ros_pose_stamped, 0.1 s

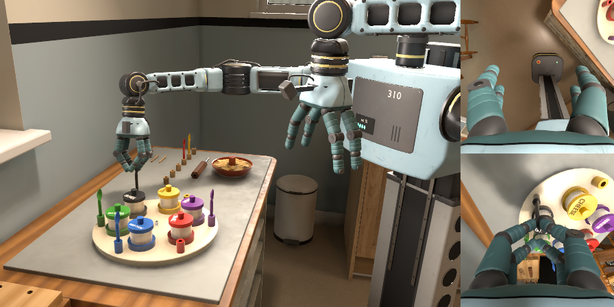R 607 -391 154, 13 20 -97, -77 64 3, 0, tips 19 -6 131, 19 9 131, -19 4 130, -19 -6 131. L 411 139 335, 0 0 -100, 0 -100 0, 112, tips 19 66 131, 19 -66 131, -19 -66 131, -19 66 131. Base. Camera 864 659 561, -44 -83 -33, -89 46 2
right_pose: {position: {x: 0.6070, y: -0.3908, z: 0.1540}, orientation: {x: -0.420, y: 0.899, z: 0.065, w: 0.102}}
right_gripper: {position: 0.0000}
right_thumb: {thumb_x: 0.0186, thumb_y: -0.0063, thumb_z: 0.1308}
right_index: {index_x: 0.0186, index_y: 0.0091, index_z: 0.1307}
right_middle: {middle_x: -0.0186, middle_y: 0.0042, middle_z: 0.1305}
right_ring: {ring_x: -0.0186, ring_y: -0.0065, ring_z: 0.1305}
left_pose: {position: {x: 0.4111, y: 0.1394, z: 0.3347}, orientation: {x: -1.000, y: 0.000, z: 0.001, w: 0.001}}
left_gripper: {position: 0.1117}
left_thumb: {thumb_x: 0.0186, thumb_y: 0.0661, thumb_z: 0.1310}
left_index: {index_x: 0.0186, index_y: -0.0661, index_z: 0.1310}
left_middle: {middle_x: -0.0186, middle_y: -0.0661, middle_z: 0.1310}
left_ring: {ring_x: -0.0186, ring_y: 0.0661, ring_z: 0.1310}
base: {forward: 0.0000, left: 0.0000, turn_left: 0.000}

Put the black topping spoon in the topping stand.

right_pose: {position: {x: 0.6067, y: -0.3903, z: 0.1395}, orientation: {x: -0.420, y: 0.899, z: 0.065, w: 0.102}}
right_thumb: {thumb_x: 0.0186, thumb_y: 0.0050, thumb_z: 0.1252}
right_index: {index_x: 0.0186, index_y: -0.0112, index_z: 0.1203}
right_middle: {middle_x: -0.0186, middle_y: -0.0137, middle_z: 0.1203}
right_ring: {ring_x: -0.0186, ring_y: 0.0105, ring_z: 0.1212}
left_pose: {position: {x: 0.4111, y: 0.1393, z: 0.3348}, orientation: {x: -1.000, y: 0.000, z: 0.001, w: 0.001}}
base: {forward: 0.0002, left: -0.0001, turn_left: 0.000}
